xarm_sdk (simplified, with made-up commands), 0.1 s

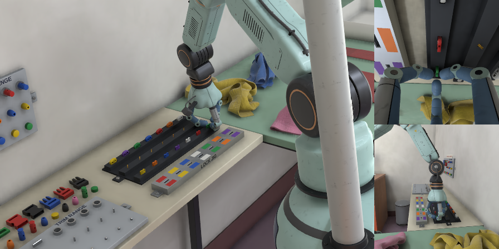R 367 -436 17, -5 -21 -98, 72 -69 11, 14, tips 0 -15 132, 13 7 132, -13 7 133. Base. Camera -176 1067 855, 34 -82 -46, -94 -34 -7
arm.set_servo_cartesian([367.3, -436.5, 17.0, 173.7, 10.6, 45.2])
arm.set_gripper_position(82)
arm.move_thumb(0.0, -15.0, 132.2)
arm.move_index(12.6, 7.4, 132.2)
arm.move_middle(-12.9, 7.5, 132.6)
base.move(0.0, 0.0, 0.0)

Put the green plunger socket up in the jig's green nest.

arm.set_servo_cartesian([367.1, -436.6, 16.3, 173.7, 10.6, 45.2])
arm.set_gripper_position(25)
arm.move_thumb(0.0, -10.0, 132.2)
arm.move_index(8.7, 5.5, 132.2)
arm.move_middle(-8.9, 4.5, 132.6)
